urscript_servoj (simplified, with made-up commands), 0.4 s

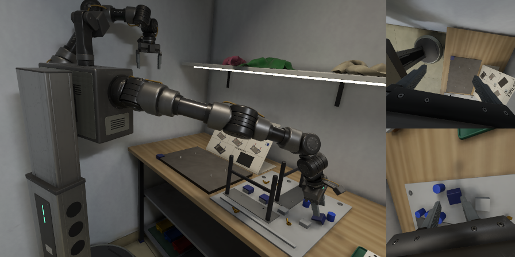R joints 60 77 -88 30 -45 19 -21, 355 -912 67, 30 -27 -92, -91 20 -36, 47. L joints 152 -4 -119 80 -72 67 52, 450 20 527, 0 0 -100, 90 -43 0, 110. Torso joints 757. Base. Camera -543 -849 573, 83 47 -29, 51 -86 6
right: servoj([1.0553, 1.3492, -1.5410, 0.5163, -0.7841, 0.3306, -0.3691])
right: rq_move(146)
left: servoj([2.6557, -0.0732, -2.0770, 1.3958, -1.2536, 1.1628, 0.9161])
left: rq_move(0)
set_torso([0.757])
set_base([0.000, 0.000, 0.0000])

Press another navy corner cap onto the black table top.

right: servoj([0.9672, 1.3529, -1.5052, 0.5645, -0.7239, 0.3217, -0.3129])
left: servoj([2.6553, -0.0742, -2.0782, 1.3944, -1.2533, 1.1636, 0.9151])
set_base([0.000, 0.000, -0.0001])
